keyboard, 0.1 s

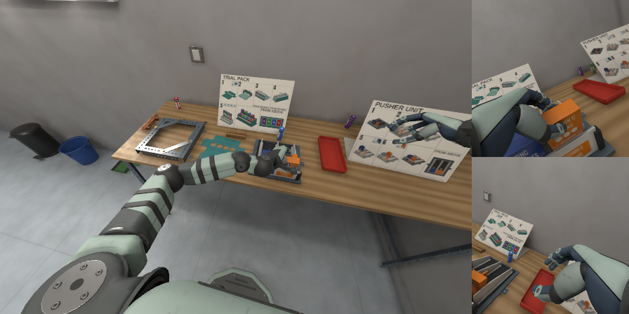R 468 304 354, -48 82 32, 26 -21 94, 40, tips 13 13 104, 20 65 106, 5 65 105, -8 34 56. L 217 502 421, 59 80 15, -20 33 -92, 22, tips 14 -20 104, 20 -55 105, 5 -55 105, -8 -36 47. Base. Camera 640, 0 75 66, 100 0 0

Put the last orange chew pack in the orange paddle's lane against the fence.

L> d1 w4 k5 j1 x15
